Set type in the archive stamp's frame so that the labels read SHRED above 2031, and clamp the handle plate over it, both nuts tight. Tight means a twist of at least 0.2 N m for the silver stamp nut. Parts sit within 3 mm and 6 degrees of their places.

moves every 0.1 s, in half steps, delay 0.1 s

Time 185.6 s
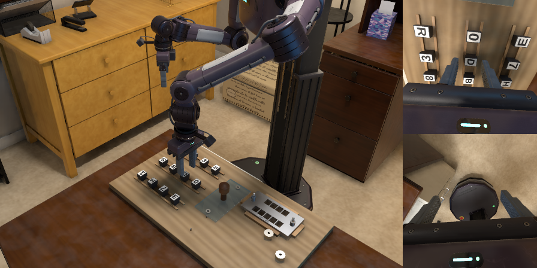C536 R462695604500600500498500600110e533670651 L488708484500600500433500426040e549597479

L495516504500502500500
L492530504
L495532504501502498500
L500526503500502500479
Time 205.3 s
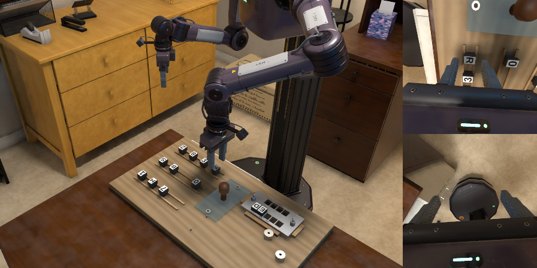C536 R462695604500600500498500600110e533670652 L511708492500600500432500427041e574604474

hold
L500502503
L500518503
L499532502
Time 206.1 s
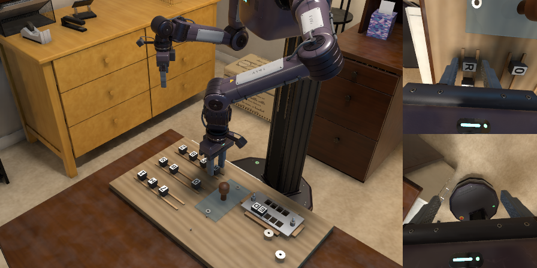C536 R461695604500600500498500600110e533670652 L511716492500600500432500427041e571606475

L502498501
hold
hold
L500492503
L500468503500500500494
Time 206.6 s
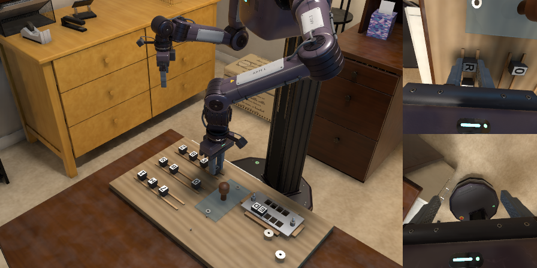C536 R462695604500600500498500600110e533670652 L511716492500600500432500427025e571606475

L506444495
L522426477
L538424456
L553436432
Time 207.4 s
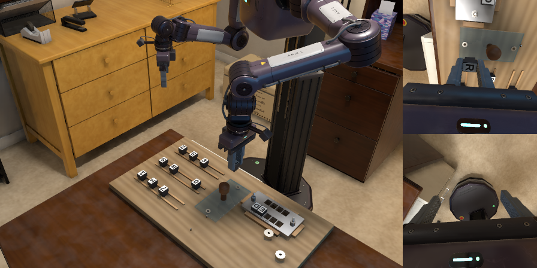C536 R462695604500600500498500600110e533670652 L526695472499600500432500427025e594597476

L568522411
L562534419
L553540432
L539538454
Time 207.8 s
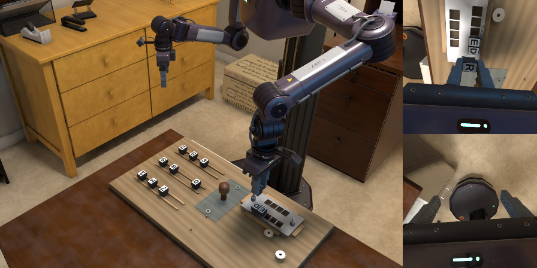C536 R462695604500600500498500600110e533670652 L540699454500600500432500427025e601596478

L521530475
L509514492
hold
hold
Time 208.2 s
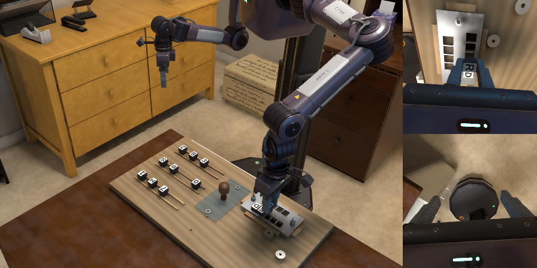C536 R461695604500600500498500600110e533670652 L547707444500600500432500427025e600597478

hold
hold
hold
L499500502
hold
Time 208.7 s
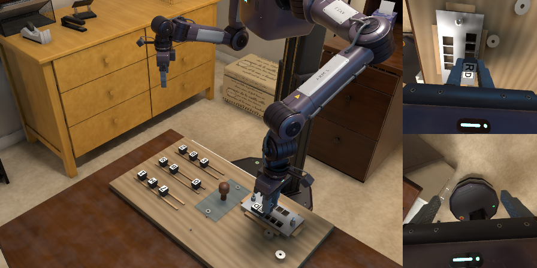C536 R462695604500600500498500600110e533670652 L547707444500600500432500427025e600597478

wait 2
L503496502
L506498502
L504502501
L503506502
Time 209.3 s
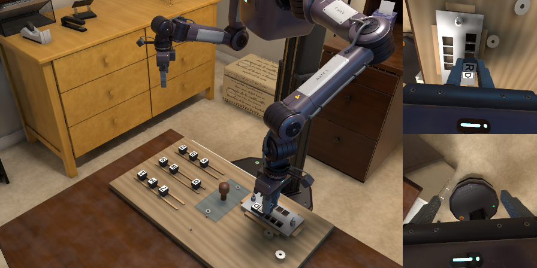C536 R462695604500600500498500600110e533670652 L547707444500600500432500427025e600597478

L502508504
L500508503
L500508503
L500510503
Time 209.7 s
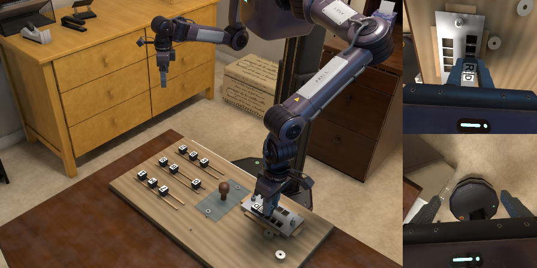C536 R462695604500600500498500600110e533670652 L547709444500600500432500427025e599597478

L500510503
L500508503
L502508501
L502508501
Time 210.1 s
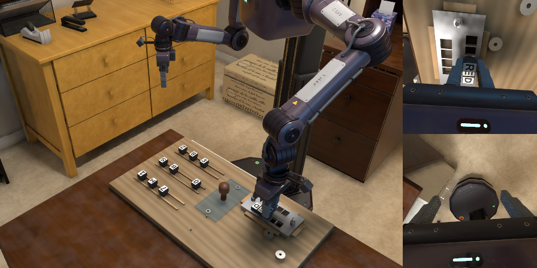C536 R462695604500600500498500600110e533670652 L547712444500600500432500427025e598598477

L502510504
L502514504
L502512501
L502506501
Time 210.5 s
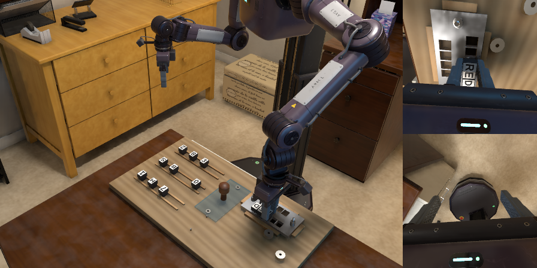C536 R462695604500600500498500600110e533670652 L547714445500600500432500427025e597599477

hold
hold
hold
L502498501501500498510
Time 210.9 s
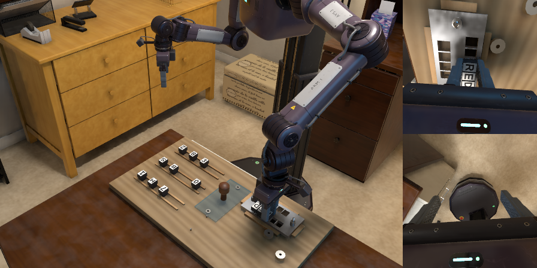C536 R462695605500600500498500600110e533670652 L547715444499600500432499427025e596599477

L502498501500500500508
hold
hold
L500498503
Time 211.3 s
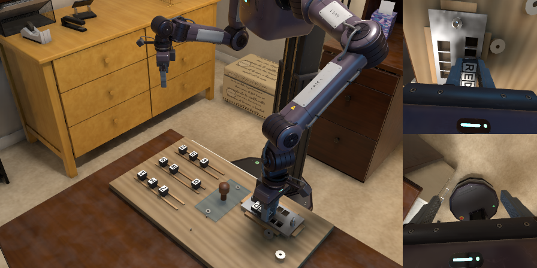C536 R462695604500600500498500600110e533670652 L547715444499600500432500427033e596599477

hold
L499494504
L499476504
L491456506
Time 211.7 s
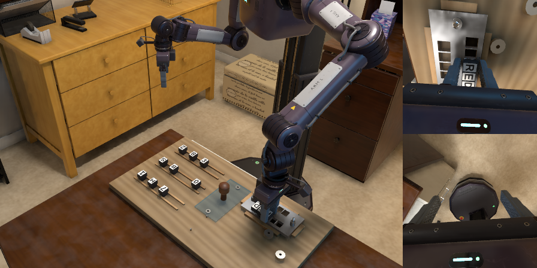C536 R462695604500600500498500600110e533670652 L547715444500600500432500427033e596599477

L460448517
L429448529500500500503
L408452536
L401460539
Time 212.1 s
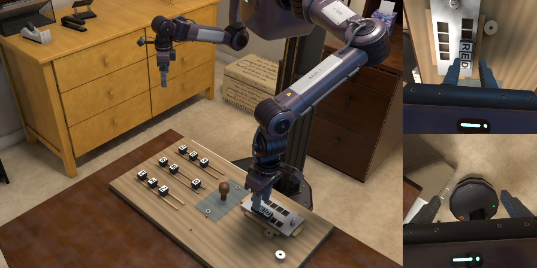C536 R462695604500600500498500600110e533670652 L538705448499600500432499427033e596598477

L396474543
L395490541
L393496543
L393500543e399514502
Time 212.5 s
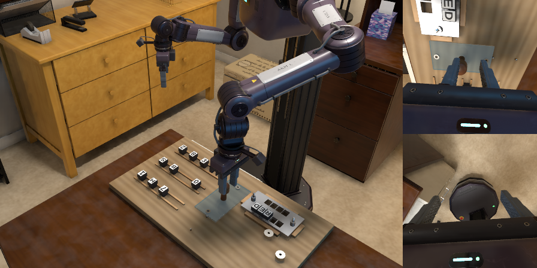C536 R461695604500600500498500600110e533670652 L515699456499600500432500427036e581602474

L393506543
L393510543498500499504
L395516544
L396520543
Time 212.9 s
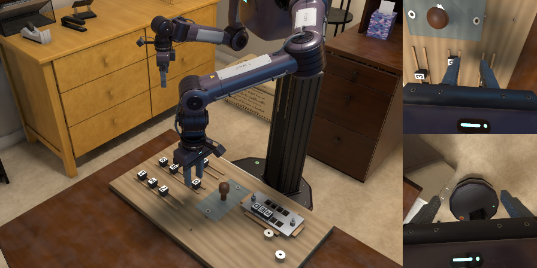C536 R461695604500600500498500600110e533670652 L491701465500600500432500427036e559605477

L403520540
L414518536
L434516528
L456514519
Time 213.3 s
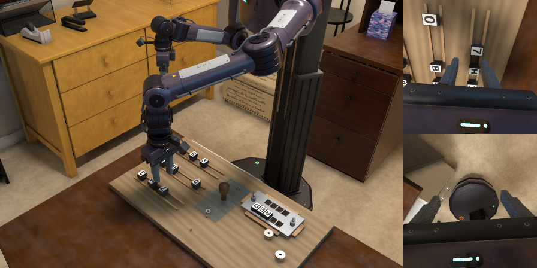C536 R461695604500600500498500600110e533670652 L468706474501600500432501427040e536610487

L479506512
hold
hold
hold
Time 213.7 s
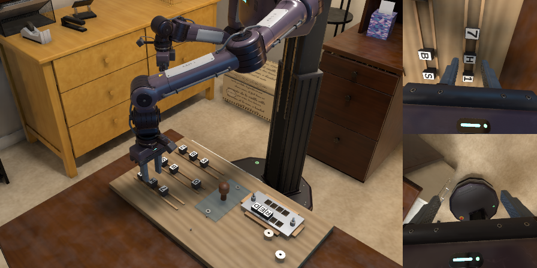C536 R461695605500600500498500600110e534670652 L462708477501600500432500427040e529612493

L502498501
hold
L502508504
L502524504
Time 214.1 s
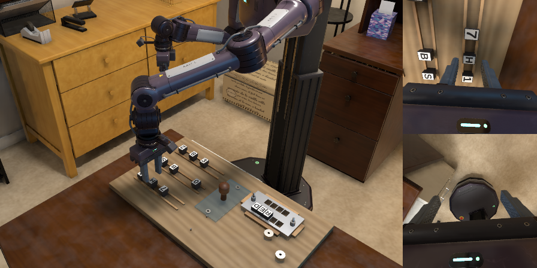C536 R462695604500600500498500600110e533670652 L462708476500600500432500427040e529612493

L503532502
L502530504
L502522504502500501480
hold
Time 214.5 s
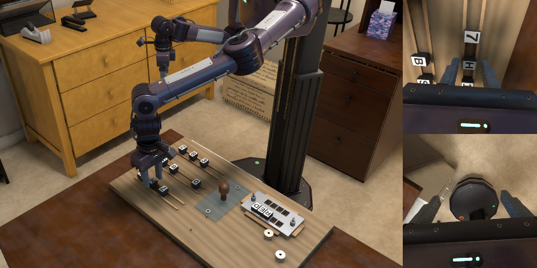C536 R462695604500600500498500600110e533670652 L462715476500600500432500427040e527615496

hold
hold
hold
hold
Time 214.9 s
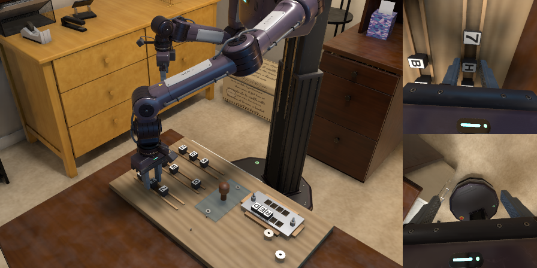C536 R462695604500600500498500600110e533670652 L462716476500600501432500427027e527616496

hold
hold
L503486502497500500494
L503464502
L518446496500500500500
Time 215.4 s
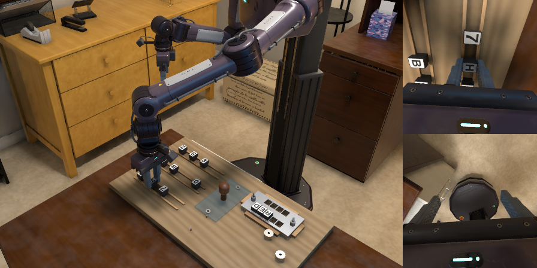C536 R461695604500600500498500600110e533670652 L462715476500600500432500427025e527615496

L545440486
L572446476
L592458466
L602468463e592474454
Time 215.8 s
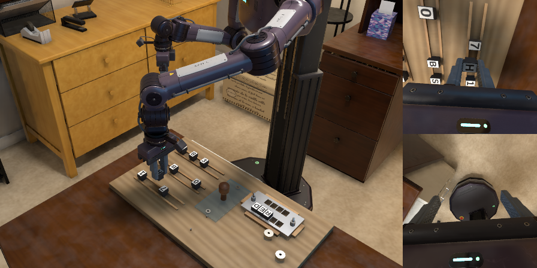C536 R461695605500600500498500600110e534670652 L470703473500600499432499427025e540609485

L605472463
L602474463
L603478462
L604484460
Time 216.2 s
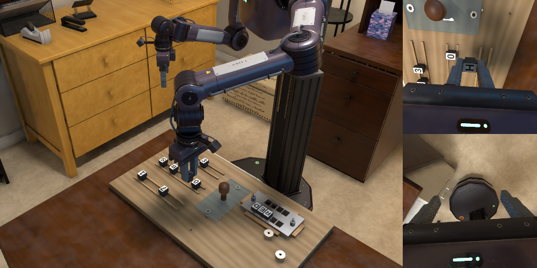C536 R462695604500600500498500600110e534670652 L493697464500600500432499427025e562604476

L606492461
L606498461
L605500463
L603508462
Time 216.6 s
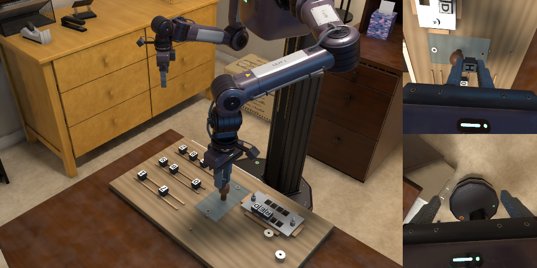C536 R462695604500600500498500600110e533670652 L517695454500600500432500427025e583600474

L602524463
L596534464
L587534467
L569532474
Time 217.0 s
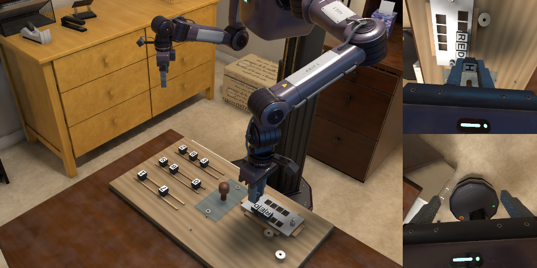C536 R462695604500600500498500600110e533670652 L539700446500600500432500427025e597597477

L548530483
L528520493
L510506500
hold
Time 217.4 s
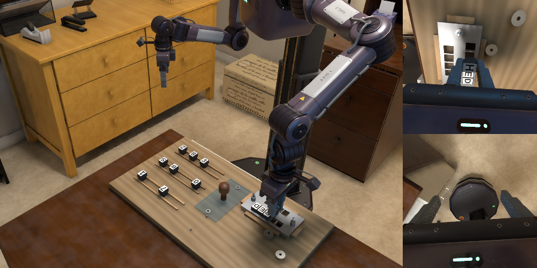C536 R462695604500600500498500600110e533670652 L550707441500600500432500427025e601596478

hold
L502498501
L502500501500498500500
L503502502
L503506502
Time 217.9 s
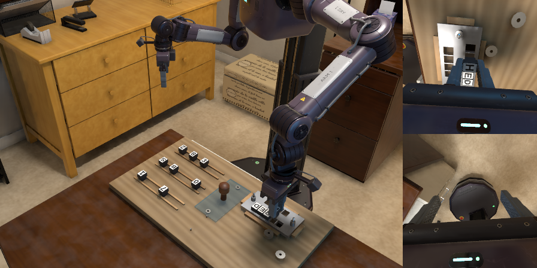C536 R462695604500600500498500600110e533670652 L551707441500600500432500426025e601596478

L503508502
L500508503
L500508503
L500508503
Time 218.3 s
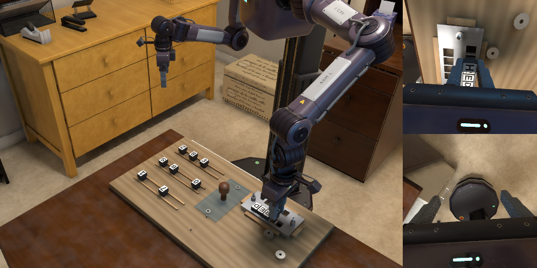C536 R462695604500600500498500600110e533670652 L551709441500600500433500426025e600597478

L502508501
L502508501
L500510503
L500510503
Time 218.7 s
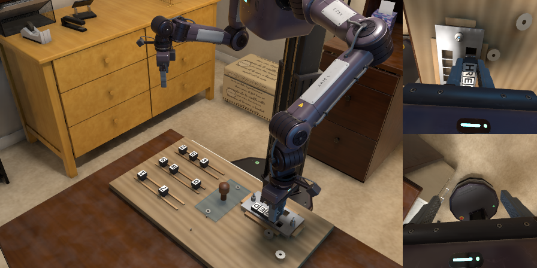C536 R462695604500600500498500600110e533670652 L551712441500600500433500426025e599598478

L500498503
hold
hold
hold
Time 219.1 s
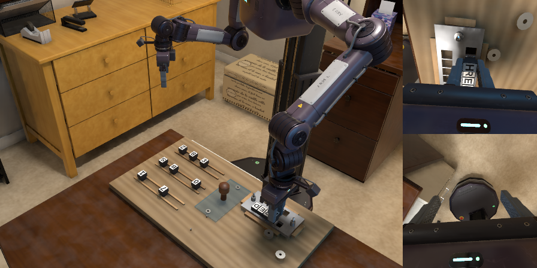C536 R462695604500600500498500600110e533670652 L551712441500600500433500426025e598598477

L503496502
hold
L502496501
L502482501
